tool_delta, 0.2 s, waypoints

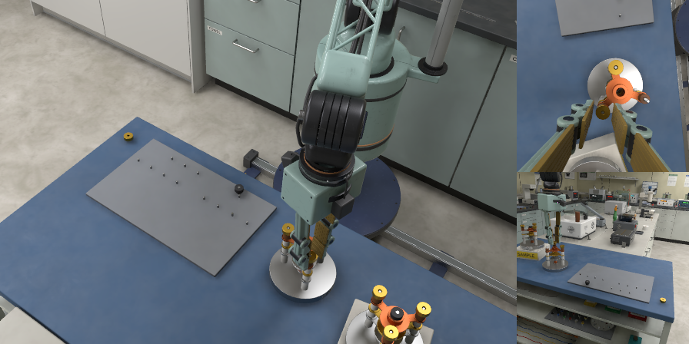R 137 931 671, 0 100 0, 78 0 63, 33. Base. Camera 1939, 3 73 69, 100 -4 0

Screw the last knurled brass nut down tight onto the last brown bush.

R515499479500500493500 B500500500
